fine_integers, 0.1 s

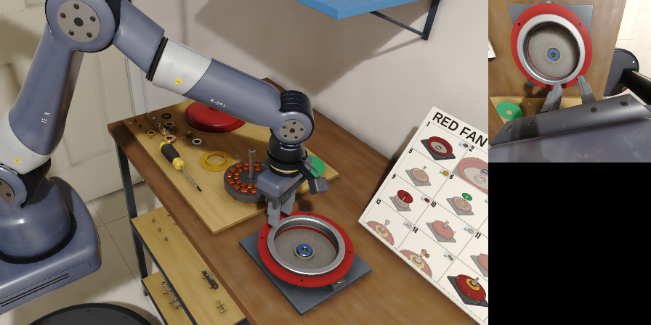R 464 -302 121, 1 1 -100, -96 -28 -1, 34. Base. Camera 52 -738 715, 46 63 -62, 82 -57 3
46417,-30168,12137,-25061,18725,-82,3357,0,0,0

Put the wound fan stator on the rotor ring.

48693,-24593,14225,-25039,18707,-32,3357,-1,-19,-1
